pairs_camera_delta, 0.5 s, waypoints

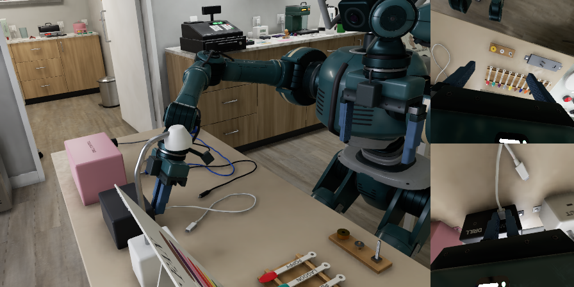R -130 141 785, -27 94 20, 49 32 -81, 15. L 276 1 601, 6 92 39, 54 30 -79, 110. Base. Camera 484, -6 -92 -39

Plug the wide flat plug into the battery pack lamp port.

R: position x=+1 y=-1 z=+0 rotation rx=-0.2 ry=-0.1 rz=+0.4 grip=+13 | L: position x=+0 y=+0 z=+0 | base forward=-1 left=+0 turn_left=+0.0
